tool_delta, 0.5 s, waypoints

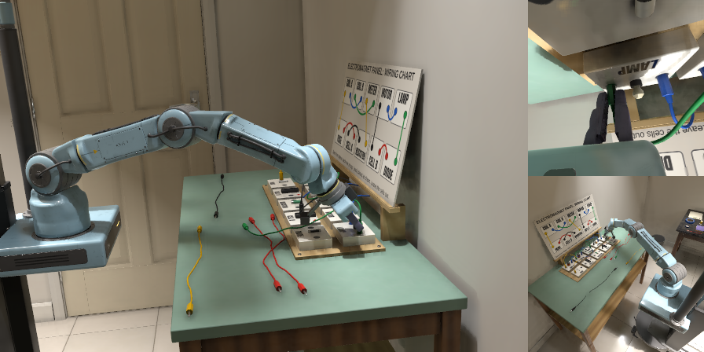R 197 447 1220, 57 82 8, -12 -1 99, 11. Base. Camera 1304, -1 25 97, 100 6 0

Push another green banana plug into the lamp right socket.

R501500496500501500515 B500500500
